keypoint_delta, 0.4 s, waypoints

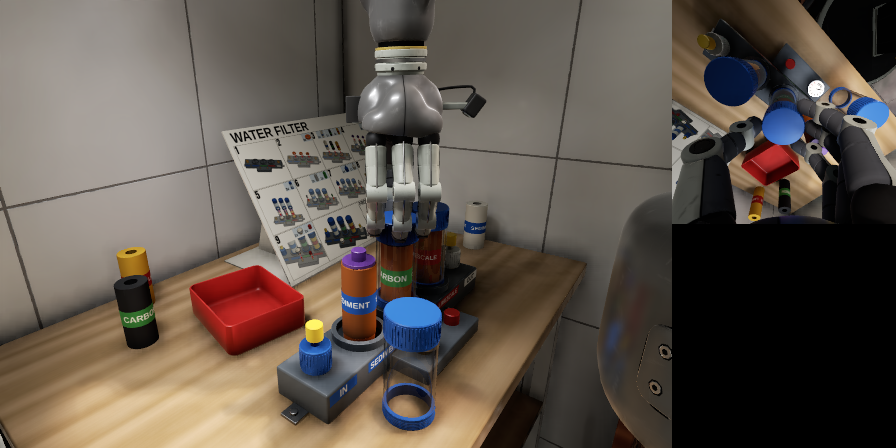R 76 181 528, 0 100 0, -3 0 -100, 57, tips 0 -41 176, 30 25 179, 0 39 178, -30 21 178. Camera 1081, -1 34 94, 100 3 0

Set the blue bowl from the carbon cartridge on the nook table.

R502484500544500496455500503t500495500i500517499m500503500r500521500
